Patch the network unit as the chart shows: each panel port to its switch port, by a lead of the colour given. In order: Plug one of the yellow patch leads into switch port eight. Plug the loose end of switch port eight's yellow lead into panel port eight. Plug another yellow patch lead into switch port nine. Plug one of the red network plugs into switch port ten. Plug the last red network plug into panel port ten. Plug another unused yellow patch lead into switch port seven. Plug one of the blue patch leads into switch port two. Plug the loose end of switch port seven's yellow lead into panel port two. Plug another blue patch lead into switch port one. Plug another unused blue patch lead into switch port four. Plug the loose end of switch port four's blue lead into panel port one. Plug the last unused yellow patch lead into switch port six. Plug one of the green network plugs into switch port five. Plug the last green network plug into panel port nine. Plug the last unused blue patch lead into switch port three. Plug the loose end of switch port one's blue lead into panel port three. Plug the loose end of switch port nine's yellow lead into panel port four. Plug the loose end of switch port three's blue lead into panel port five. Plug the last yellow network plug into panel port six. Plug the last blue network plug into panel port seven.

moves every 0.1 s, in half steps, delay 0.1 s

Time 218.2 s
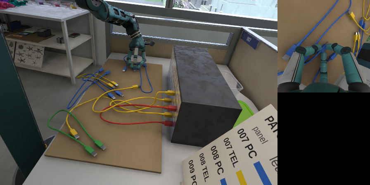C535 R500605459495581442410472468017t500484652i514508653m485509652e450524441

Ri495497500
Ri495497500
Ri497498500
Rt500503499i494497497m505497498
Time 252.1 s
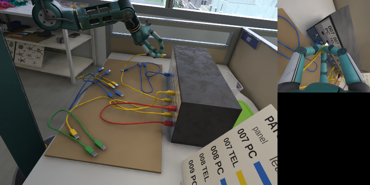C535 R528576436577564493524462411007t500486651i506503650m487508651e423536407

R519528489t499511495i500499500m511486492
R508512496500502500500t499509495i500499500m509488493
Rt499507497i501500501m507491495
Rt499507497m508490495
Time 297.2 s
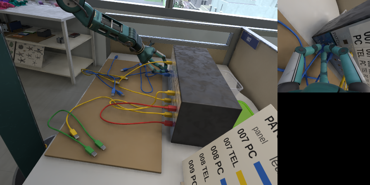C535 R535598444583555490517458411014t500483652i510506651m486508652e440521414

R486504502m497502500
hold
R501502498
R501502498t500504500i498499500m501499500
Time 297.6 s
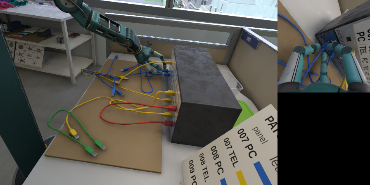C535 R533599445583555490518458411021t500481653i516509652m483510652e439521414

Rt500506500i496497500m504498500
Rt500506500
Rt500506500i495497500m504498500
Rt500506500i495497500m504498500
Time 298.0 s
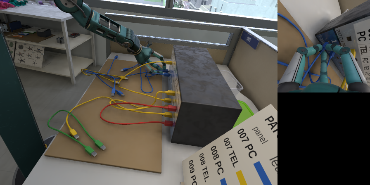C535 R533599445583556490518458411012t500487653i513507653m486508652e439521414

Rt500506500i495497500m504498500
Rt500504498i496498498m503498498
Rt500509496i490494495m509495495
Rt500510495i489494494m511494494
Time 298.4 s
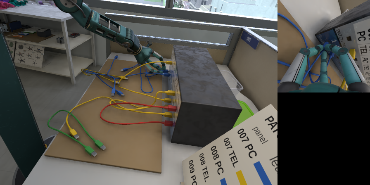C535 R533599445583555490518458411008t500490653i510506653m488507653e439521414

Rt500510495i488493493m512493494
Rt500511495i487493493m513493494
Rt500511494i486492492m514492493
hold
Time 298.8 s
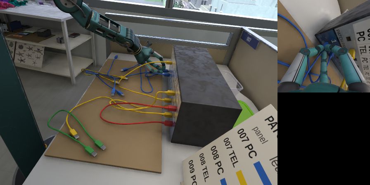C535 R533599445583555490517458411006t500491653i510506653m488507653e439521414

Rt500513493i485491491m516491491
Rt500513493i484491490m517490490
Rt500514492i483490489m518490489
Rt500515492i482490488m519489488
Rt500516491i481489487
R504500501
R507496501
R510496500
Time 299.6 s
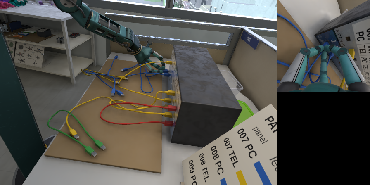C535 R533598445583555490517458411004t500492653i508505652m488507653e439522414

R514498498t500513493i486492491m518490489
R518498499t500508496i493496496m511493493
R521496499t500505498i497498499m507496496
R527496498
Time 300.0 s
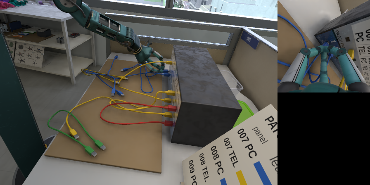C535 R533598445582556490518458411000t500493652i504502650m490506652e439521414

R530494498
hold
R530494498501500496500
hold
